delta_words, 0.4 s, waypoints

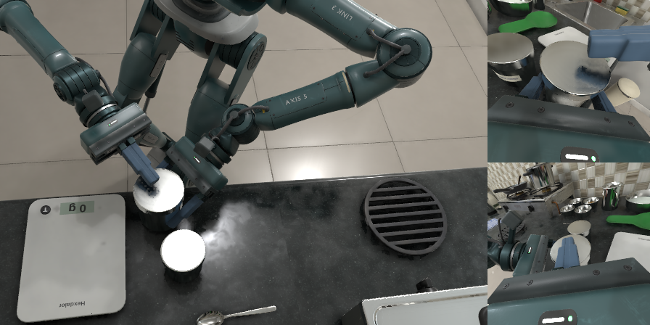R -84 665 375, 66 25 -70, -73 0 -68, 0. L -72 743 363, -67 43 -61, -67 2 75, 78. Camera 787, 9 84 53, 99 -11 0

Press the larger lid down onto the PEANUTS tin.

R right 0 tipaway 0 L down 7 close 14
